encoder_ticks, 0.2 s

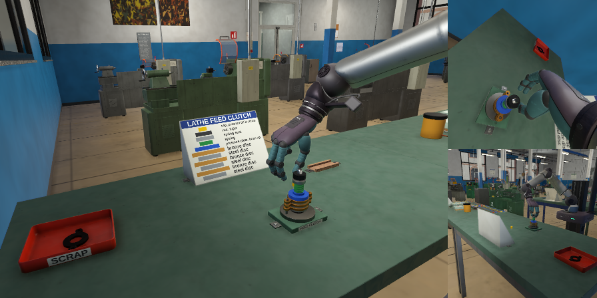R joints 62 44 59 92 0 60 -90, 509 -73 122, 0 -1 -100, 23 97 0, 26, tips 7 29 122, 24 69 125, 6 70 125, -10 43 56, -22 42 51. Torso joints 681. Base. Camera 73 384 395, 80 -50 -32, -54 -84 -3
2758,2553,2717,3095,2048,2735,1029,26,7,29,122,24,69,125,6,70,125,-10,43,56,-22,42,51,681,0,0,2048

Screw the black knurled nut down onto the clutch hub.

2797,2528,2735,3149,2062,2720,1017,36,14,19,124,24,69,125,6,69,125,-11,42,56,-21,42,51,681,0,0,2048
